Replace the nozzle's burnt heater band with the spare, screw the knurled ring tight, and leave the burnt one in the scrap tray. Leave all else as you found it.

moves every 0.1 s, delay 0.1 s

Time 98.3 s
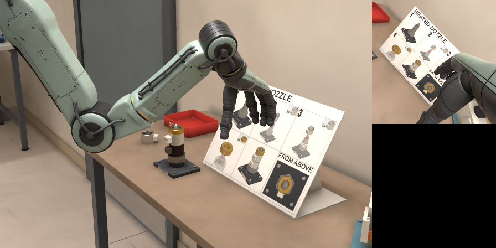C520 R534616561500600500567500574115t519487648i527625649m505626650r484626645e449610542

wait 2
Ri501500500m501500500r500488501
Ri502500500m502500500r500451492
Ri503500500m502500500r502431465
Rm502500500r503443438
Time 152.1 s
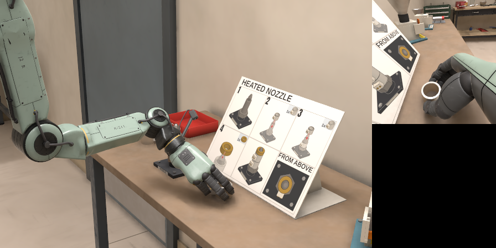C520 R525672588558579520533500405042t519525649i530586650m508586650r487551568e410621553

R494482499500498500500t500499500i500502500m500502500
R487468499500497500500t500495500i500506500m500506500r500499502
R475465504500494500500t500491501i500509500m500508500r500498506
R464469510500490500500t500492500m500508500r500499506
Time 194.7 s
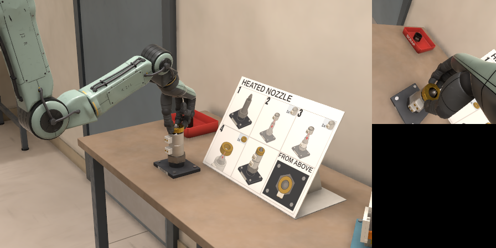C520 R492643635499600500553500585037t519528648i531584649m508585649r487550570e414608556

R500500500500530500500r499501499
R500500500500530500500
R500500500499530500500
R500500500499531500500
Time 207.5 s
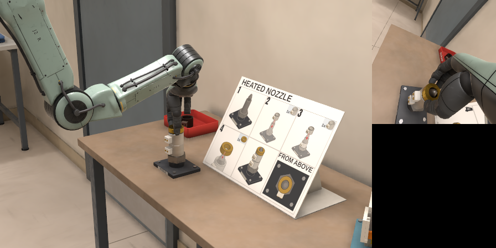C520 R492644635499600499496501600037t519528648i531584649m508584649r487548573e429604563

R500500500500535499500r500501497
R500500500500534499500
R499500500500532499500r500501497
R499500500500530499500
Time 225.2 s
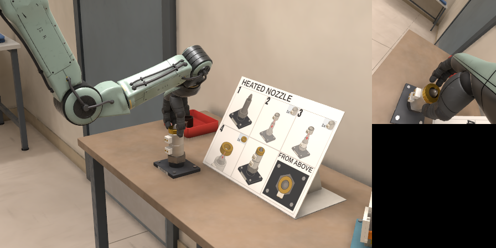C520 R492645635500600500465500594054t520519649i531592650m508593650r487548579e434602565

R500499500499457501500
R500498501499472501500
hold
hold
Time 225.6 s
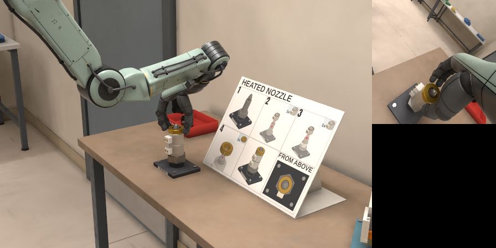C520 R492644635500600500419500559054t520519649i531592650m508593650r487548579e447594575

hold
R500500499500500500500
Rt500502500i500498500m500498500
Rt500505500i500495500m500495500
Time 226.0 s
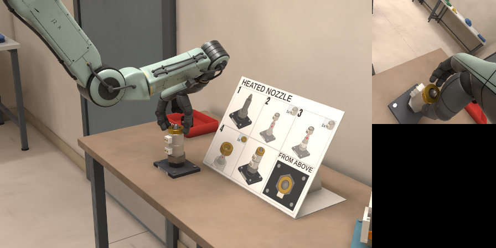C520 R492644635500600500419500559054t520519649i531592650m508593650r487548579e447593575

R500500500500501500500t500508500i500492500m500492500
R500500500500503500500t500510500
R500500500500505500500t500501500i500495500m500495500
R499500500500511500500i500499500m500499500
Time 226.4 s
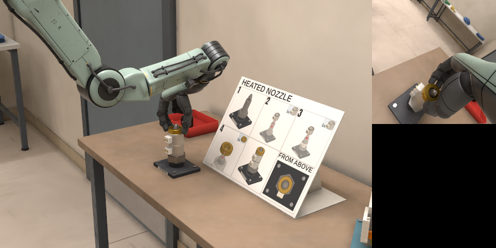C520 R492644635500600500421500562041t519525649i531585650m508585650r487548579e447594575

R499500500500518500500t501510498i499495499m500495498r500500499
R500500500500529500500t502522495i498491498m499490496r500500497
R500500500500539500500t503530492i498487497m499486495r500500496
R500500500500543500500t502528492
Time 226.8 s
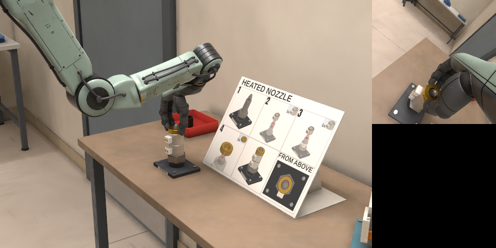C520 R492644635500600499448500585037t520527648i531583650m508584649r487548577e441598570

R500500500501542499500t502529492i498486496m500485495r500500497
R500500500500540499500t502528492i498485496r500500497
R500500500500537499500r500500497
R500500500500535499500r500501497
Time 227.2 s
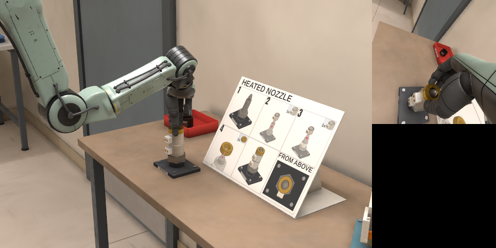C520 R492644635499600500509501600037t519528648i531583650m508584650r487548573e425605561

R500500500500534499500
R500500500500532499500r500501497
R500500499500531500500
R500500499500530500500
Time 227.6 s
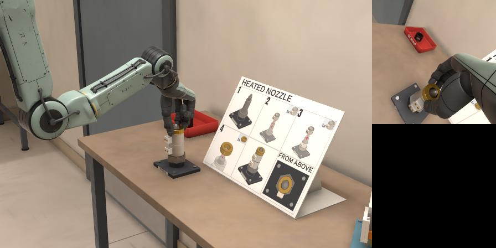C520 R492644635500600500551500586036t519528648i531583650m508584650r487549570e414608556

R500500499500530499500r500501498
R500500499499529499500
R500500499499527500500
R501500498500523500500
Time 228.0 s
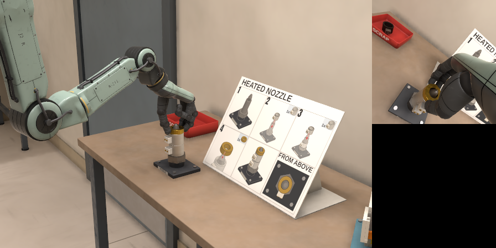C520 R492644635500600500584500554036t517528648i531582650m509585650r487551568e410608555

R501500498500514500500t508527493i498487497m499483495r499501500
hold
hold
Rt511525494i497489497m498484495
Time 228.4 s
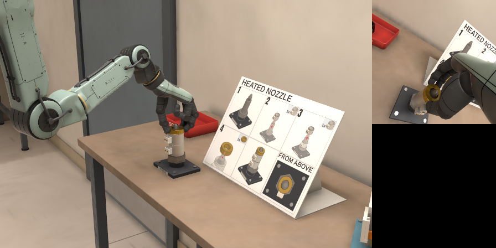C520 R492644636501600501593499536036t514528648i532581650m509585650r486551567e410608557

R500500497499503501500t511523495i497490497m498485495
R500500497499512501500t511522495i497491497m498486495
R500500497499521501500
R500500497499526501500t510522495
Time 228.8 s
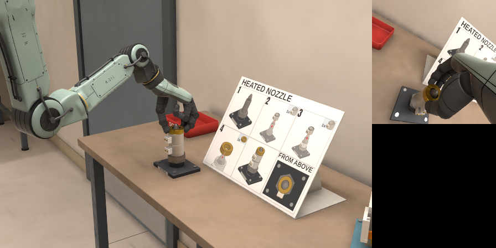C520 R492644636500600501597499525037t516528648i531581650m509585650r486552567e411608557

R500500496499525500500t511524494i498490497m499484494
R500500495499516500500t511526493i498489497m499482494
R500500495499508501500t513527493
hold
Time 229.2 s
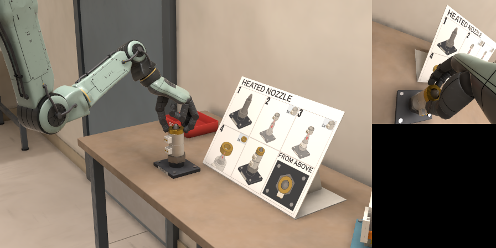C520 R492644636501600501600499500036t515528648i532580649m510587650r486552567e413607562

Rt515527493
Rt511520495i497493498m498485495
Rt504507499i499498499m499495499
R500500494499502501500t500499500i500501500m500500501
Rm500501500
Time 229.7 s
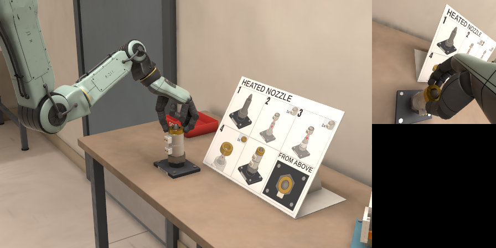C520 R492644636501600501600499499038t515527648i533581649m510587651r486552567e413607563

R499500496
R499499498t499500500i499499500m500501500
R499496500500499500500t499498500i499501500m500503500
R499484501501499500500t501494500i499507500m500506500r500499503
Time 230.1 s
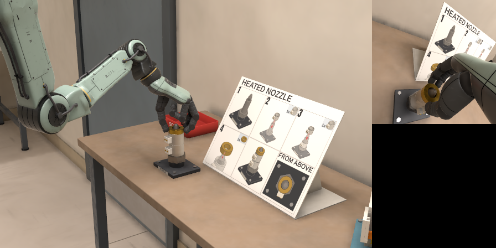C520 R492644635500600500600500498042t515525648i533584650m510588651r486552567e413607563

R497472502503500500500t503492500i499512499m499508499r500499506
R492468511509500500500t504490500i499513499m499509499r501499506
R485472521514500500500t503490500i499511500m499510499r501499507
R481477527516501500500t502492500i499507501r500499506
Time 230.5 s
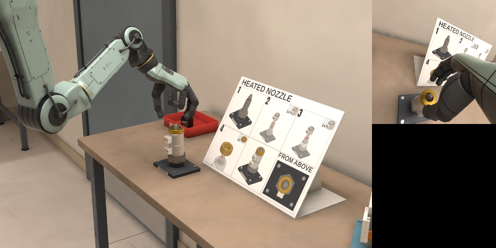C520 R490632639501599510600499499063t518516648i531598649m509598650r486550574e413607563

R479481530516501500500m499503500r500499505
R479483531516500500500
R479484531517500500500r500499501
R479484530517500500500
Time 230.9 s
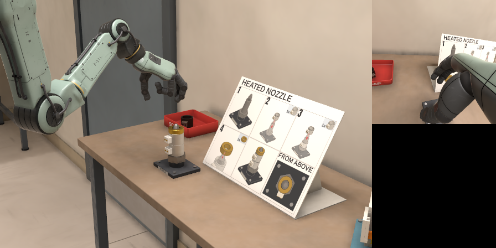C520 R480623653501594534600499498074t519510648i531603650m508603650r487549579e411607562

R479485529516500500500
R482487526514500501500
R486490521511500501500
R492495512507500500500
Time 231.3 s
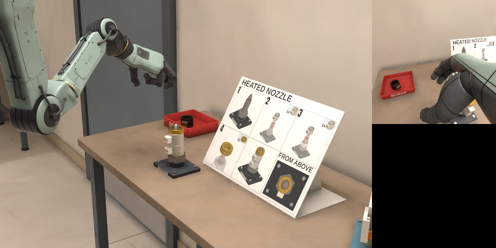C520 R473617665502585552600500497075t519509648i531603650m508603650r486548580e408607561

hold
hold
hold
hold
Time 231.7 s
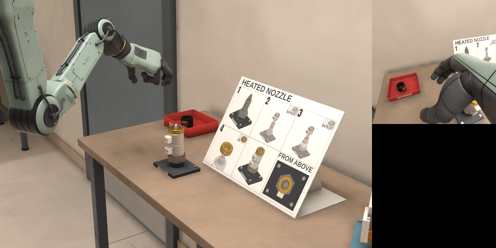C520 R471616668502582557600500497075t519509648i531603650m508603650r486548580e408608561

hold
hold
hold
hold
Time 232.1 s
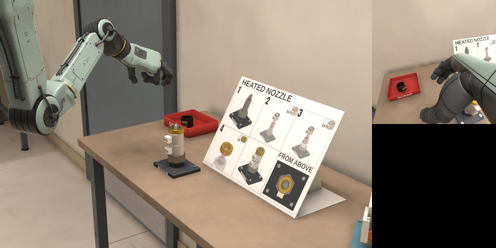C520 R471616668502582557600500497075t519509648i531603650m508603650r486548580e408608561

hold
hold
hold
hold
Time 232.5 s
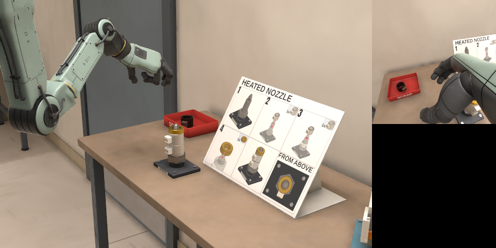C520 R471616668502582557600500497075t519509648i531603650m508603650r486548580e408608561

done
